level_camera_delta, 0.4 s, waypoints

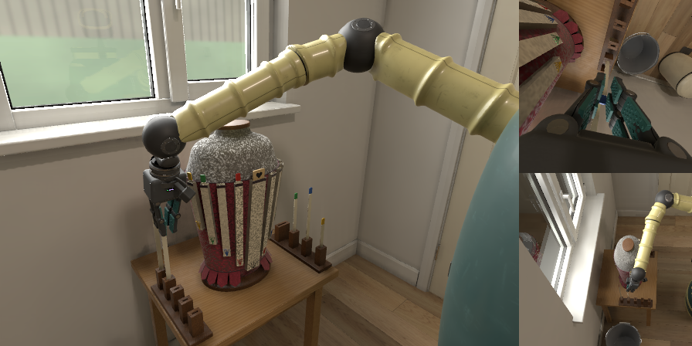R -227 378 668, -15 97 20, -79 0 -62, 13. Base. Camera 627, 0 35 94, 100 0 0

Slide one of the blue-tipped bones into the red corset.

R500488500500500500487 B501500500
